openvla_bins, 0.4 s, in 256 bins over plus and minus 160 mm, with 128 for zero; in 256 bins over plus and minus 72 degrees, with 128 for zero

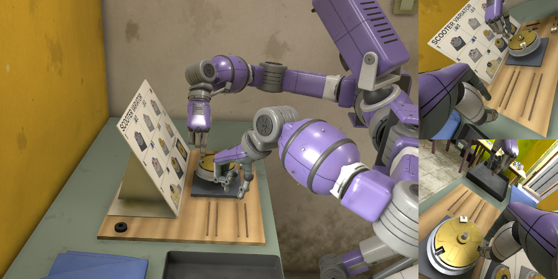R -19 32 1254, -2 91 41, -5 40 -91, 5, tips 15 32 124, 16 59 126, 7 45 63, -10 43 56. L 56 114 1003, -3 92 40, 75 28 -59, 11, tips 15 -28 124, 15 -65 125, 7 -43 74, -10 -40 66. Base. Camera 657, 2 -92 -40

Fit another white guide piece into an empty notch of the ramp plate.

128 135 129 128 132 130 0 129 128 129 128 128 128 128 128 128 128 128 128 128 128 128 128 128 128 29 128 128 128 128 128 128 128 128 128 128 128 128 128 128 128
